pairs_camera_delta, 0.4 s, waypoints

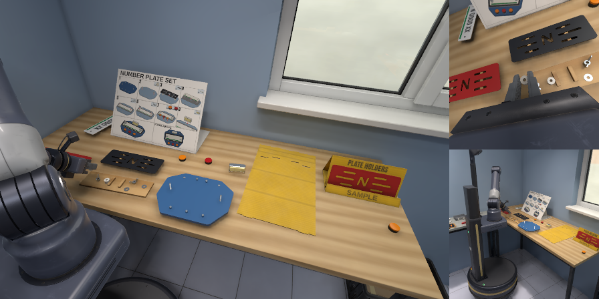R -470 57 813, 12 16 98, 97 18 -15, 16. Base. Camera 1426, 5 -80 -60

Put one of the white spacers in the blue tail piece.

position x=+131 y=-14 z=-46 rotation rx=-1.3 ry=+22.2 rz=+16.9 grip=-16 | base forward=+0 left=+0 turn_left=+0.0
